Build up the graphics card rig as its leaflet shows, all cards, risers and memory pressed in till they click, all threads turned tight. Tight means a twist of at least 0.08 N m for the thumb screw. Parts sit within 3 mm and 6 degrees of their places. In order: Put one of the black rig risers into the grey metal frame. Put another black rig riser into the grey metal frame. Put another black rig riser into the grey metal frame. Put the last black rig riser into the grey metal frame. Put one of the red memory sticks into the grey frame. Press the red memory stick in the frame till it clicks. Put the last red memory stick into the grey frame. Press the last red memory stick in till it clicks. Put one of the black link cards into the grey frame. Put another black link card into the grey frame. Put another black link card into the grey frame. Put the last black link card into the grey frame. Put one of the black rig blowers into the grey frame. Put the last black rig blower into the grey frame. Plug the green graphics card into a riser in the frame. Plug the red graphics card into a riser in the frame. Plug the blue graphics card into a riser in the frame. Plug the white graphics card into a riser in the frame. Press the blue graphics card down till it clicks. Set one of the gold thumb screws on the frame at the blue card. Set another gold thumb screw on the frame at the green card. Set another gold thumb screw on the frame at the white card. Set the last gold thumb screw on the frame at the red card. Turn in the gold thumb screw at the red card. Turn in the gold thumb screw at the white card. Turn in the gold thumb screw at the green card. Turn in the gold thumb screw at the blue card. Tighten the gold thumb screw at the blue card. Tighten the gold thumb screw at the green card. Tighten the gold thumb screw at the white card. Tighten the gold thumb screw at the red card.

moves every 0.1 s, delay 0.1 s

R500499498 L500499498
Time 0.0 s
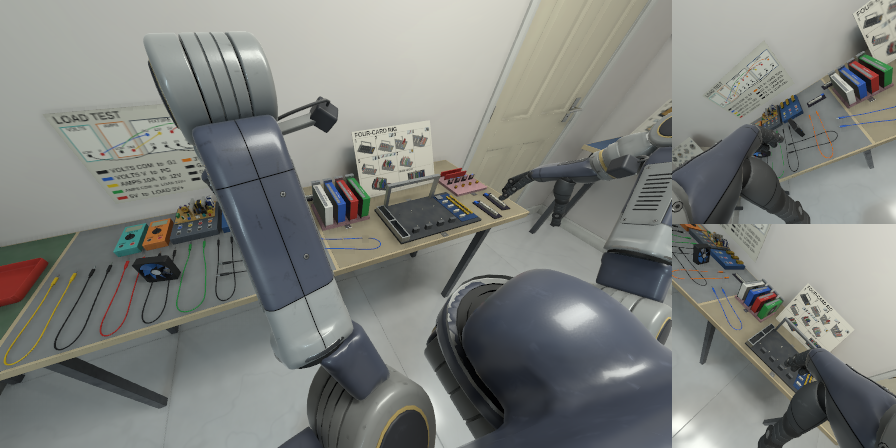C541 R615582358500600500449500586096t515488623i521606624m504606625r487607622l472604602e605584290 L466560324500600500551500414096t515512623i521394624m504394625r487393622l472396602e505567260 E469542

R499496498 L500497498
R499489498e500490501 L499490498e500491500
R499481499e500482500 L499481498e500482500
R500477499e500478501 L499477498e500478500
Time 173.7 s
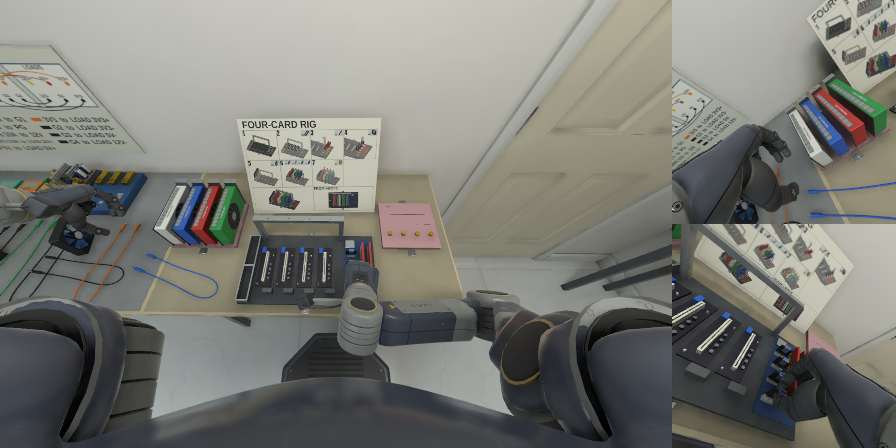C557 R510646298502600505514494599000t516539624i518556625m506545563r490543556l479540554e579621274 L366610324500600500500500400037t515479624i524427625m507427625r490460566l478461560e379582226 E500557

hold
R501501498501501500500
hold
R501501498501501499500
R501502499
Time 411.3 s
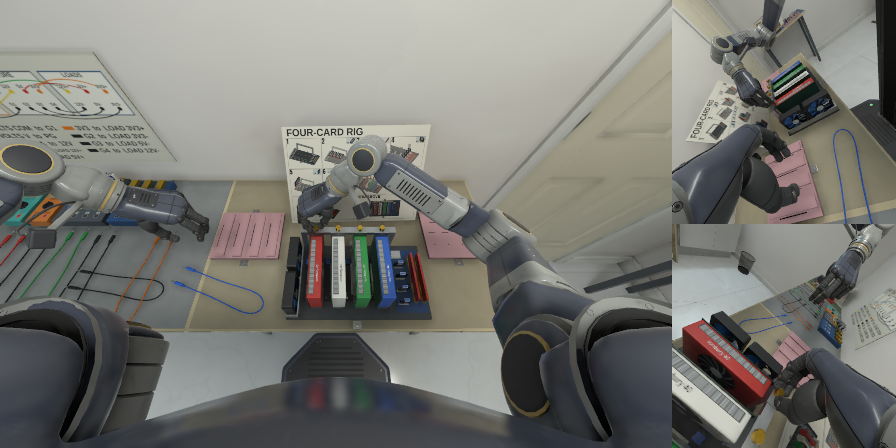C557 R486624329500600500401500488004t514537624i524557625m506555624r490540561l479540555e578596304 L415609314500600500402500483039t515480624i523427625m507426625r490460566l479461559e372553238 E500557

R500499499500512500500
R501499499500512500500t506518493m500493497r500501497l500501498
R501499499500512500500
R501499499500512500500
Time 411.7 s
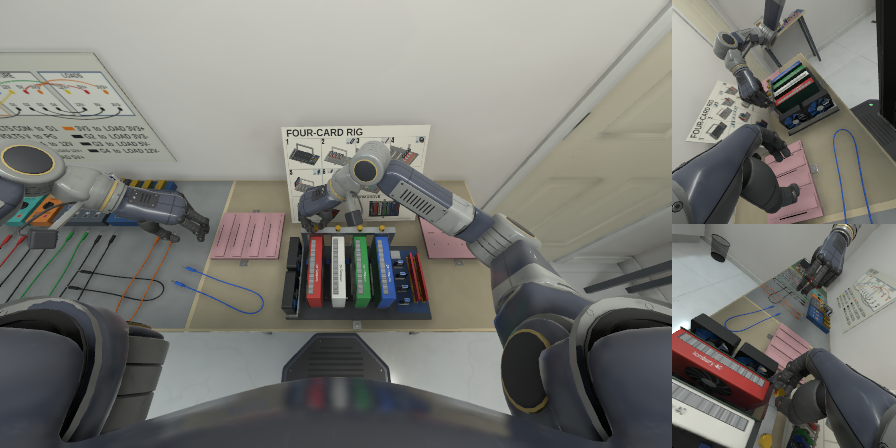C557 R486624329500600500400500507003t512538624i524556625m506555624r491541558l479541553e580597302 L415609314500600500402500483039t515480624i523427625m507426625r490460566l479461559e371553238 E500557

R501499499500512500500t508518493r499501499l500501499
R501499499500512500500
R500499499501512500500
R500499499501513500500t510518493r500502499l500500499
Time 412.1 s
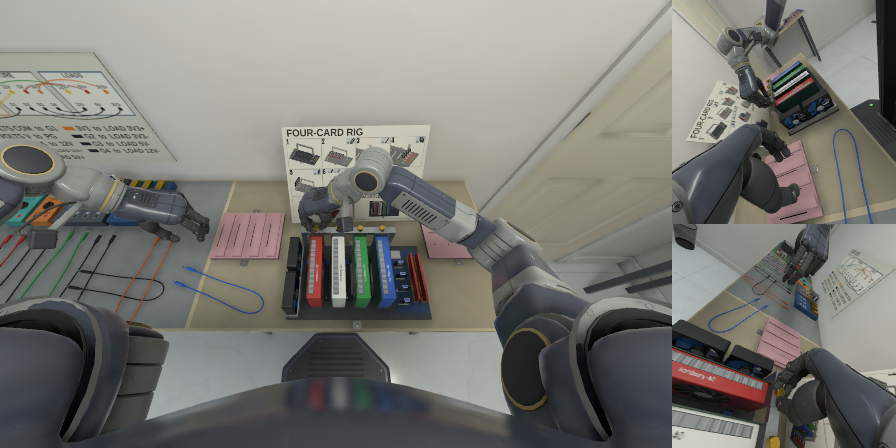C557 R486624329500600499403500525003t511538623i524556625m506555625r490542556l478542552e581599301 L415609314500600500402500483039t515480624i523427625m507426625r490460566l479461559e372553238 E500557

R501499499500513500500
R501499499500512500500e500500500
R501499499500512500500
R501499499500512500500t512518493i497490496
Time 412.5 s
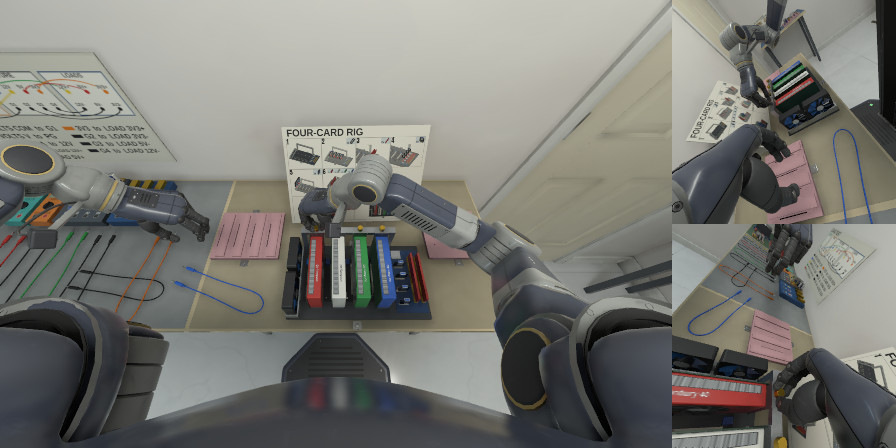C557 R486624329500600500409500542003t511538623i524556625m506555625r490543556l478542551e581600300 L415609314500600500402500483039t515480624i523427625m507426625r490460566l479461559e372553238 E500557

R501499499500512500500
R501499499500512499500
R501499499501512499500
R501499499501512500500t513518493
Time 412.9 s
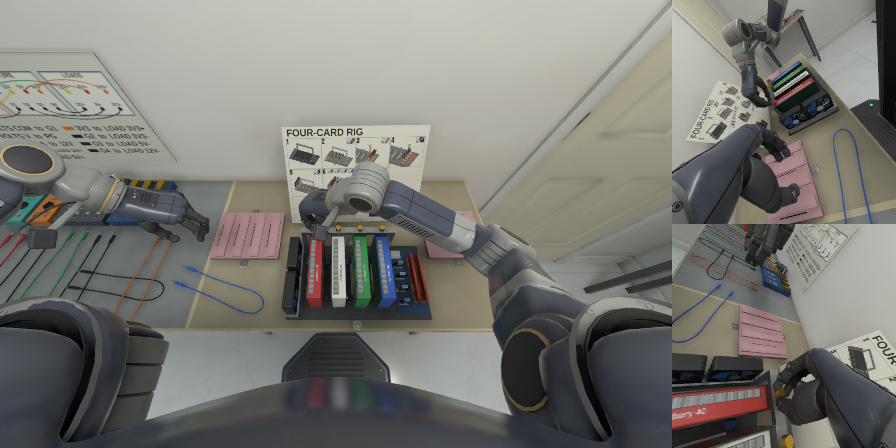C557 R486624329500600500419500558002t511538623i524556625m506555625r490544556l478542551e579602299 L415609314500600500402500483039t515480624i523427625m507426625r490460566l479461559e372553238 E500557

R501499499500513500500
R501499499500513500500
R501499499500512500500
R501499499500512500500t514518493i497489495
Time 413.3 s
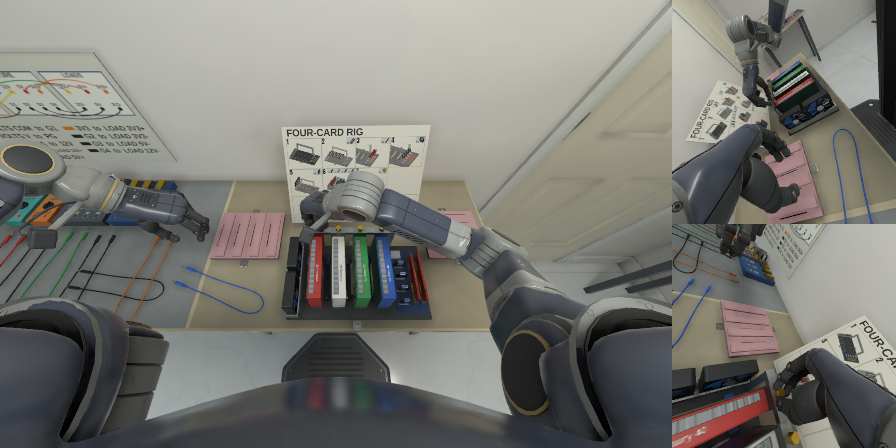C557 R486624329500600500431500572002t511538623i524555625m506555625r490544556l478542551e577603299 L416609314500600500402500483039t515480624i523427625m507426625r490460566l479461559e372553238 E500557

R501499499500513500500
R501499499500513500500e492499505
R501499499500512499500
R501499500501512499500i496490496m499490495
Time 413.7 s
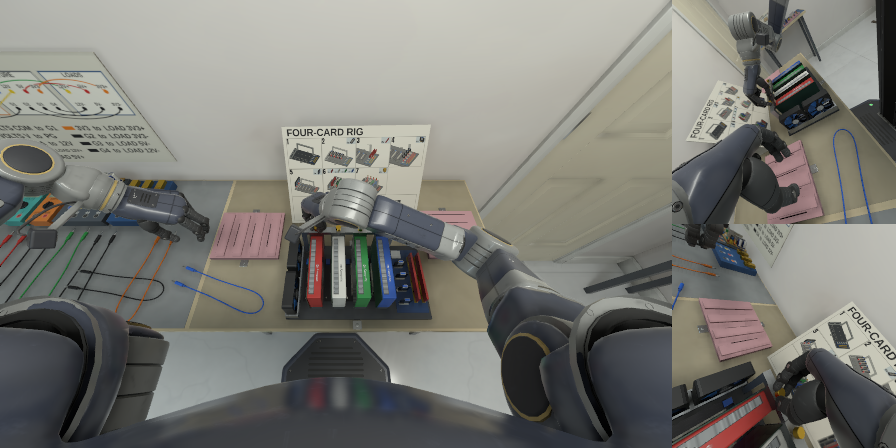C557 R486624329500600500446500584003t514538624i525554624m506557625r490544556l478542551e573604300 L416609314500600500402500483039t515480624i523427625m507426625r490460566l479461559e372553238 E500557

R501499500500513500500
R502499500500513500500
R503499500500512500500t499513495i498492496m500488494
R504499499500507500500t493512495i499494498m500491496
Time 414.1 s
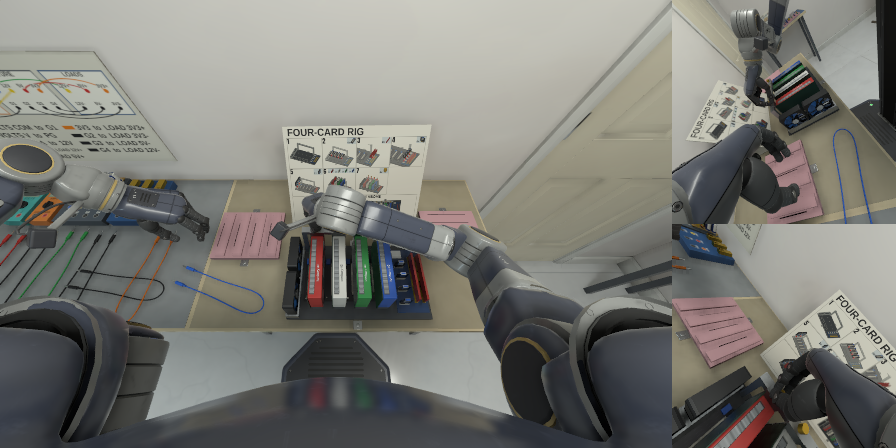C557 R486624329500600500462500593000t525543622i523554624m505556625r490544556l478542551e569605301 L416609314500600500402500483039t515480624i523427625m507426625r490460566l479461559e372553238 E500557

hold
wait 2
R504499499t494511495i499494497
Rt493503498i500501499m501498497r500499502l500499501
R504498499t492487502i501513501m501511500r500498506l501498505
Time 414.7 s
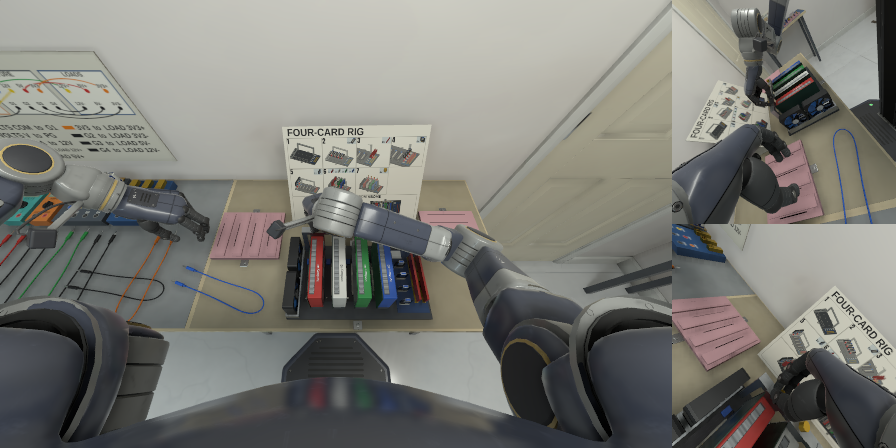C557 R486624329500600500466500594000t524543622i523554625m505556625r490544556l478542551e568605301 L416609314500600500402500483039t515480624i523427625m507426625r490460566l479461559e372553238 E500557

R504496499t491476502i502521501m501517500r500496507l501498508
R505488500t491473502i500520501m501520500r500498507
R507481501t495481500m500512500r500499505
R517478504t499493500r500500502l500500502
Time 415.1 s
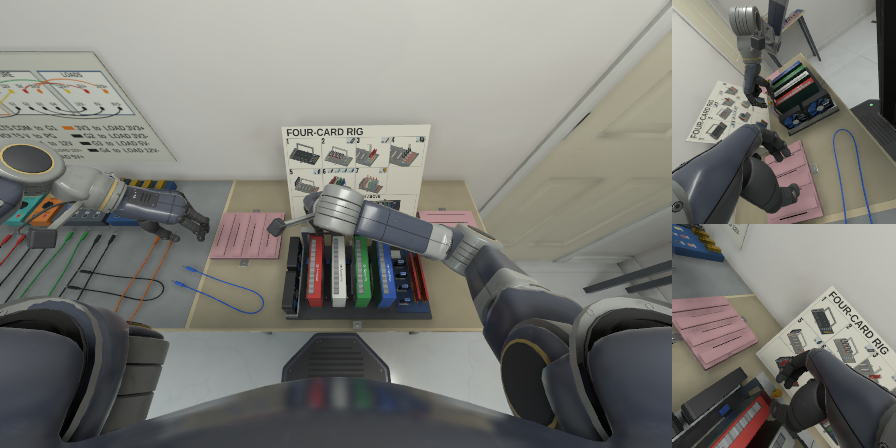C557 R487621329500600500466500594034t516523624i525572625m506572625r490540563l479539558e567604302 L416609314500600500402500483039t515480624i523427625m507426625r490460566l479461559e372553238 E500557

R530480507t500499500r500500502e522492499
R543484508e533496490
R550487506e537501482
R553489502t500501500e536504476
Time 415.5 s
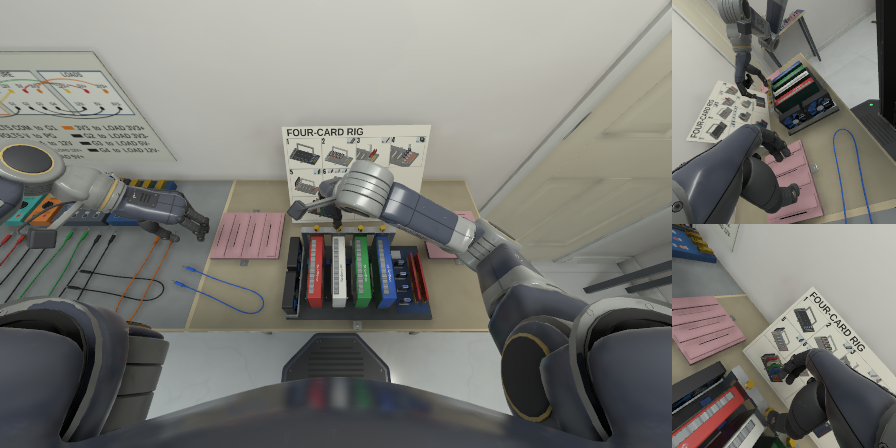C557 R499613332500600500466500594046t515516624i524577625m506577625r490540566l478539560e576601301 L416609314500600500402500483039t515480624i523427625m507426625r490460566l479461559e372553238 E500557

R552490497e534504473
R551489492e532504470
R551489487e529505467
R550489482e525506464
